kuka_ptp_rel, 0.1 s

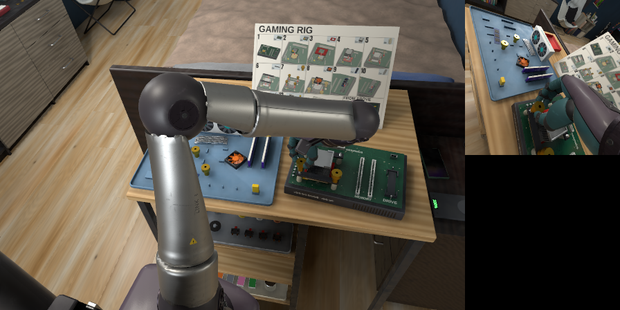R joints -13 26 -58 101 61 80 -112, 467 -117 125, -2 3 -100, 65 76 1, 15, tips 14 31 124, 24 62 125, 6 60 125, -10 43 56, -22 42 51. Torso joints 561. Base. Camera -109 -193 774, 62 28 -73, 33 -94 -8

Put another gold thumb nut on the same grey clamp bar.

PTP_REL {A1 0.20, A2 0.46, A3 0.18, A4 -0.20, A5 -0.02, A6 0.21, A7 0.21}
GRIP(0.2)
